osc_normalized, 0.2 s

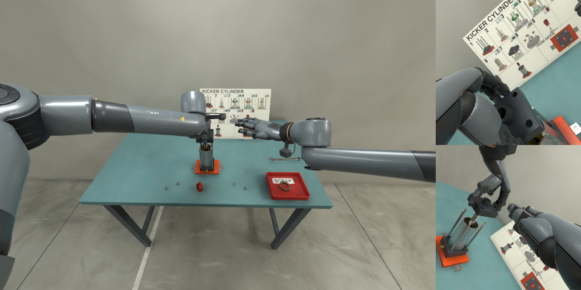R 579 -136 239, 26 23 -94, 73 59 35, 28, tips 58 103 74, 33 142 96, 6 153 101, -22 144 97. L 664 54 219, 1 0 -100, -100 2 -1, 66, tips 17 -6 124, 27 -89 125, 6 -88 125, -14 -43 57. Base. Head 0 42. Camera 134 0 635, 74 0 -67, 0 -100 0

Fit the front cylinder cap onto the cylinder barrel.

[0.000, 0.000, 0.000, 0.000, 0.000, 0.000, 0.42, 0.000, 0.000, 0.000, 0.000, 0.000, 0.000, 0.000, 0.000, 0.000, 0.000, 0.000, 0.000, -0.001, 0.001, -0.033, 0.000, 0.000, 0.000, -0.07, 0.000, 0.000, 0.000, 0.000, 0.000, 0.000, 0.000, 0.000, 0.000, 0.000, 0.000, 0.000, 0.000, 0.000, 0.000, 0.000, 0.000]
